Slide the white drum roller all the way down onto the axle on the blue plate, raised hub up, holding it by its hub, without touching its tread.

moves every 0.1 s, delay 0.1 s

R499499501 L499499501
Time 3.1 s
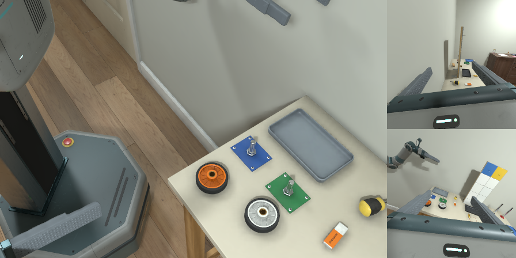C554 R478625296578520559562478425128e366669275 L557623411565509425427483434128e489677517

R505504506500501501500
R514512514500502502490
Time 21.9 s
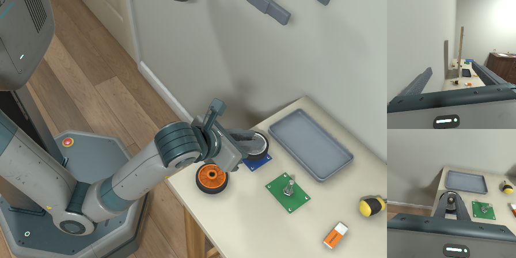C554 R537693382565561546558500418023e433711348 L557624411565509425427483434128e489677517

hold
R499499500500500500510
R499499500500500500509
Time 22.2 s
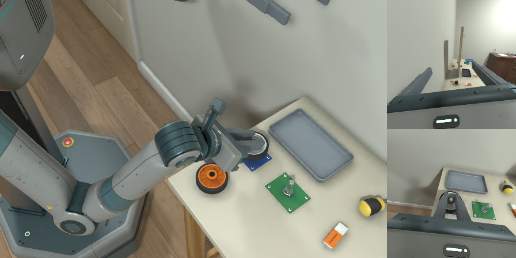C554 R537693382565561545558500418023e433711348 L557623411565509425427483434128e489677517

hold
hold
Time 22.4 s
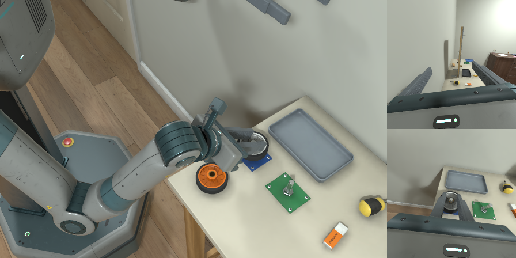C554 R537693382565561545558500418033e433711348 L557623411565509425427483434128e489677517

R500496499
R499487499
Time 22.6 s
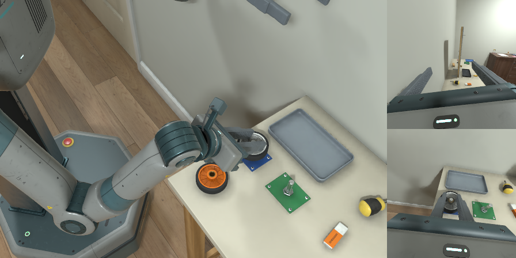C554 R537693382565561545558500418032e433711348 L557623411565509425427483434128e489677517

R498476498500500500513
R493463496
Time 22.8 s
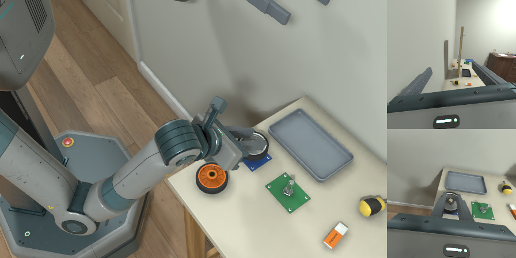C554 R537691382565561545558500418032e434711348 L557623411565509425427483434128e489677517

R486455491500500500540
R475452484500500500533
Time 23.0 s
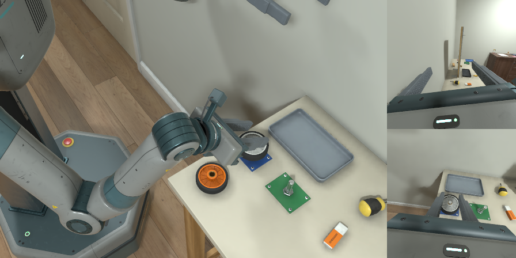C554 R536684381565561545557500418059e437709347 L557623411565509425427483434128e489677517

R468454478500500500517e516484478
R467460477
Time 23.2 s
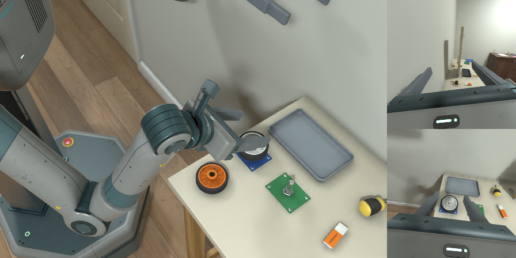C554 R531676378565561545557500418090e441706345 L557624411565509425427483434128e489677517

R472469481
R482482489
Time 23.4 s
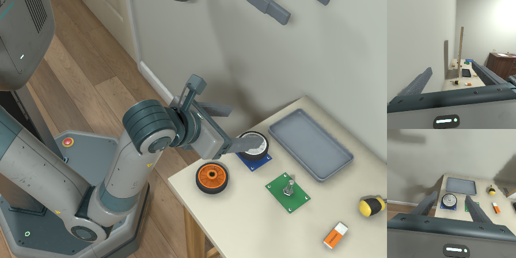C554 R527670375565561545557499418090e443703341 L557623411565509425427483434128e489677517

hold
R497497499
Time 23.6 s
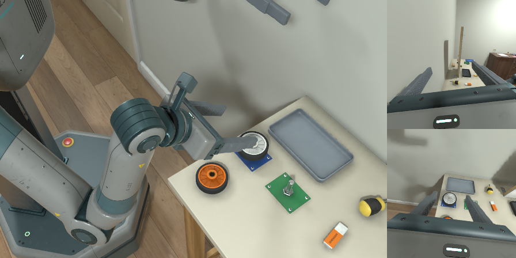C554 R523666372565561545557499418090e444702338 L557623411565509425427483434128e489677517

hold
hold
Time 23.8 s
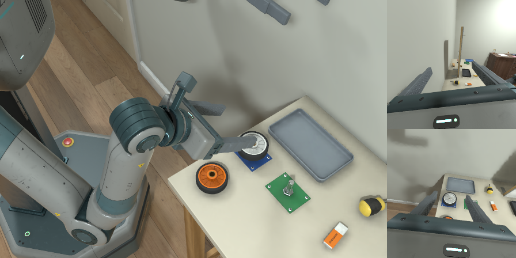C554 R522666372565561545557500418090e445702338 L557624411565509425427483434128e489677517

R506508504500500500460
R513517510499500501460
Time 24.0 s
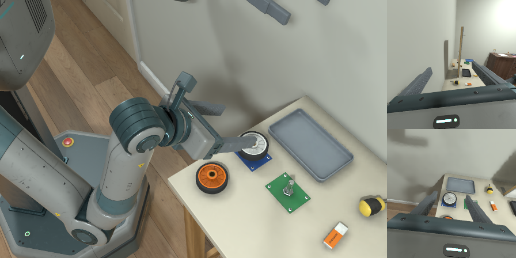C554 R523666372565561545557500418086e445702338 L557623411565509425427483434128e489677517

R519525514499500502460
R521527516499500502478
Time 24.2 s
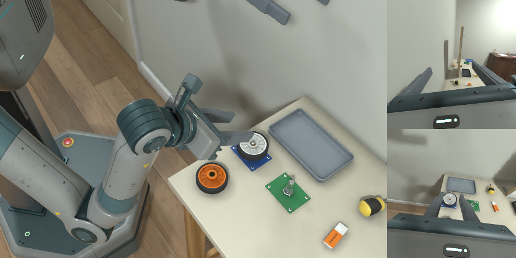C554 R525669374564562545558500418036e444702339 L557623411565509425427483434128e489677517

R520527515
R518527514499501501500
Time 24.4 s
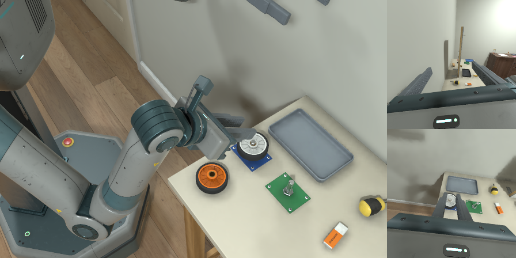C554 R529674377563563545558500418028e443704342 L557624411565509425427483434128e489677517

R515526511
R512524509
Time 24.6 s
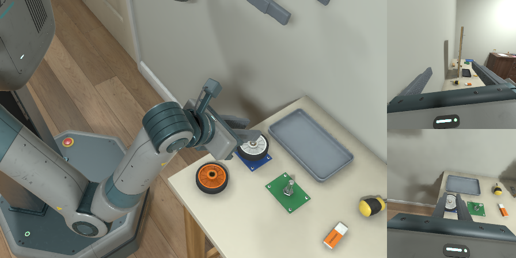C554 R532678379563564545557500418028e442705344 L557623411565509425427483434128e489677517

R508523506499500500500
R505522504
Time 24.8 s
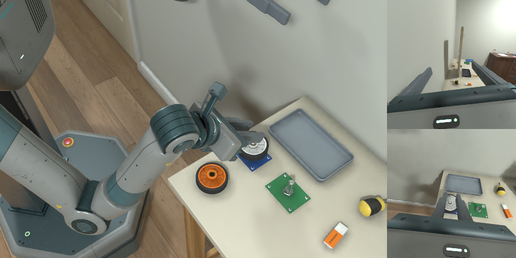C554 R535684381563564544557500418028e441706346 L557623411565509425427483434128e489677517

R502519502e489506500
R500516500e489506499
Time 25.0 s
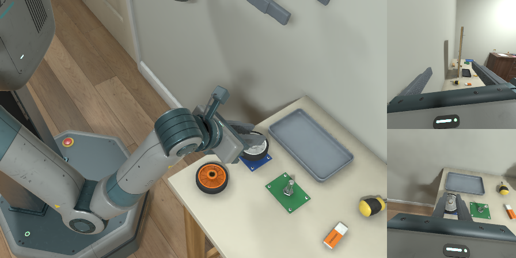C554 R536688382563565544557500418028e439708347 L557623411565509425427483434128e489677517

R499513500e490505499
R499510500
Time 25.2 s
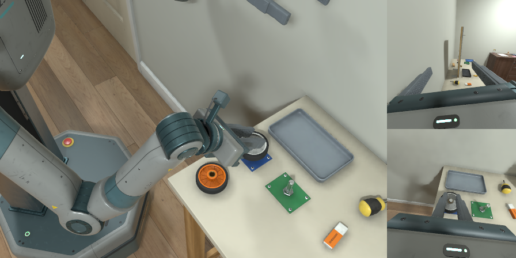C554 R536691382563565544557500418028e437709347 L557623411565509425427483434128e489677517

hold
hold
